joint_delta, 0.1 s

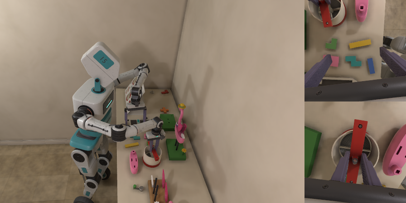R joints 101 21 -106 77 -78 81 -67, 534 -107 120, 1 -1 -100, -85 -52 0, 29. L joints 118 26 -98 119 108 -72 31, 354 16 220, 11 -18 -98, -86 -50 0, 128. Torso joints 399. Base. Camera 650 -1255 1343, -12 81 -57, 97 22 11

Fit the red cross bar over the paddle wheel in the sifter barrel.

R493501497504494493503471
